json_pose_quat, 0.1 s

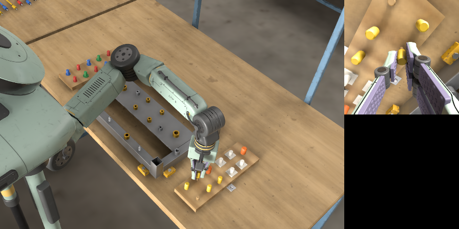R 530 -344 62, 0 0 -100, -49 87 0, 12. Base. Camera -139 -736 1146, 54 42 -73, 67 -74 6
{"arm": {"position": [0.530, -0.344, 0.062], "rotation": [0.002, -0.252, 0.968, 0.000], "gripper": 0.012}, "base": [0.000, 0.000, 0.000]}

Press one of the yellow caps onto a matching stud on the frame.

{"arm": {"position": [0.522, -0.317, 0.087], "rotation": [0.002, -0.251, 0.968, 0.000], "gripper": 0.000}}
